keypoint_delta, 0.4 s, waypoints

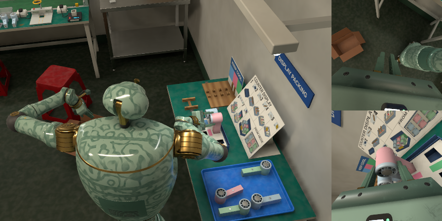R 234 1323 1242, 85 30 45, 12 71 -70, 56. L -451 1276 1238, 39 90 18, 42 0 -91, 14. Base. Camera 1489, -2 71 70, 100 2 0

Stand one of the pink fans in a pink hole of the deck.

R499517499502506494500492507 L500500500 B500500500
